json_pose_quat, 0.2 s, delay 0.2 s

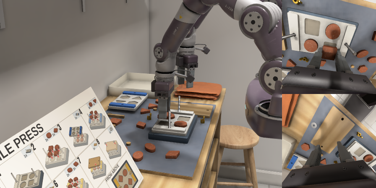R 398 -203 133, 1 0 -100, -72 70 0, 50. L 429 31 87, 1 1 -100, 0 100 1, 41. Base. Camera 151 1191 548, 29 -91 -31, -95 -30 -1
{"right": {"position": [0.398, -0.203, 0.133], "rotation": [0.004, -0.390, 0.921, 0.000], "gripper": 0.050}, "left": {"position": [0.429, 0.031, 0.087], "rotation": [0.003, -0.001, 1.000, 0.004], "gripper": 0.041}, "base": [0.000, 0.000, 0.000]}

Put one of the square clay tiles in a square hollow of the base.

{"left": {"position": [0.428, 0.030, 0.075], "rotation": [0.003, -0.001, 1.000, 0.002], "gripper": 0.038}}
